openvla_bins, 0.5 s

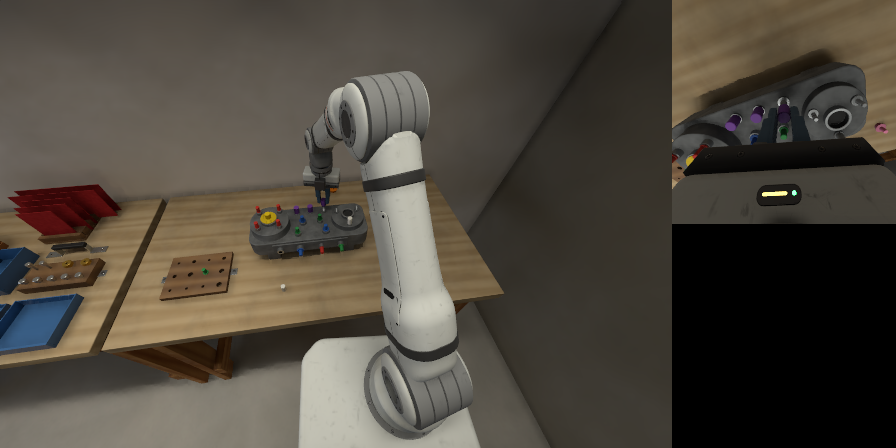R -44 -85 824, 1 66 75, 99 9 -8, 18. Base. Head -3 49. Camera 725, 0 -65 -76

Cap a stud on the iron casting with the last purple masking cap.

127 136 137 128 128 128 39 128 128 128 128 128
